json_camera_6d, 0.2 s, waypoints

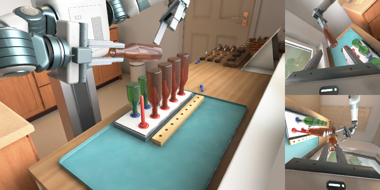R -67 -117 533, 62 -17 77, 12 -94 -31, 26. L 78 -218 703, -33 81 -48, -48 29 82, 89. Base. Camera 498, -5 -88 -47
{"right": {"position": [-0.067, -0.117, 0.533], "rotation": [-0.778, -0.284, 0.561, 0.120, -0.943, -0.311], "gripper": 0.026}, "left": {"position": [0.078, -0.218, 0.703], "rotation": [-0.810, -0.508, -0.294, -0.483, 0.293, 0.825], "gripper": 0.089}, "base": [0.000, 0.000, 0.000]}

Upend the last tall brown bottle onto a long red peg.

{"right": {"position": [-0.062, -0.137, 0.541], "rotation": [-0.795, -0.259, 0.548, -0.005, -0.901, -0.433], "gripper": 0.000}, "left": {"position": [0.072, -0.221, 0.692], "rotation": [-0.746, -0.617, -0.248, -0.546, 0.355, 0.759], "gripper": 0.089}, "base": [0.000, 0.000, 0.000]}
